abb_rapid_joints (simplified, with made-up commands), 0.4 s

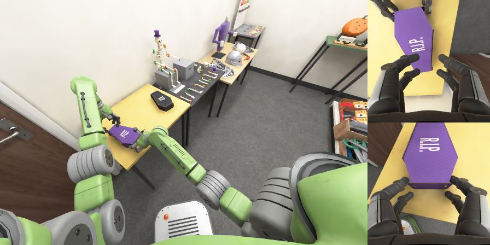R joints -36 -14 67 46 36 -67 84, 517 202 852, 38 59 -71, 84 -54 0, 81, tips 19 -48 147, 18 49 147, -18 44 147, -18 -43 147. L joints 13 15 74 24 61 -153 5, 568 323 963, -3 4 -100, -70 71 5, 38, tips 18 27 147, 18 -27 147, -18 -27 147, -18 26 146. Torso joints 669. Base. Camera 108 -11 1509, 61 -10 -79, -16 -99 0
T_ROB_R: MoveAbsJ [-36.4,-14.2,66.9,46.5,35.7,-67.4,83.8], v10, fine, tool0;
T_ROB_R: g_MoveTo 81.0;
T_ROB_R: Set_thumb [18.6,-48.2,146.8];
T_ROB_R: Set_index [18.4,48.8,146.6];
T_ROB_R: Set_middle [-18.4,43.9,146.7];
T_ROB_R: Set_ring [-18.4,-43.2,146.9];
T_ROB_L: MoveAbsJ [13.0,15.4,74.1,24.0,61.5,-153.0,5.0], v10, fine, tool0;
T_ROB_L: g_MoveTo 37.6;
T_ROB_L: Set_thumb [18.4,26.7,147.0];
T_ROB_L: Set_index [18.4,-26.8,146.6];
T_ROB_L: Set_middle [-18.4,-26.8,146.6];
T_ROB_L: Set_ring [-18.4,26.2,146.4];
Set_torso [668.9];
Set_base [0.0,0.0,0.0];

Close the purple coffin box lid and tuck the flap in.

T_ROB_R: MoveAbsJ [-35.0,-20.9,71.2,54.1,38.0,-74.0,86.3], v100, fine, tool0;
T_ROB_R: g_MoveTo 105.0;
T_ROB_R: Set_thumb [18.6,-62.4,146.9];
T_ROB_R: Set_index [18.4,62.8,146.8];
T_ROB_R: Set_middle [-18.4,60.9,146.9];
T_ROB_R: Set_ring [-18.4,-60.7,147.1];
T_ROB_L: MoveAbsJ [13.1,18.9,80.8,14.0,62.5,-154.2,6.0], v100, fine, tool0;
T_ROB_L: g_MoveTo 48.4;
T_ROB_L: Set_thumb [18.4,31.8,147.0];
T_ROB_L: Set_index [18.4,-31.9,146.6];
T_ROB_L: Set_middle [-18.4,-32.0,146.6];
T_ROB_L: Set_ring [-18.4,32.1,146.5];
Set_torso [670.3];
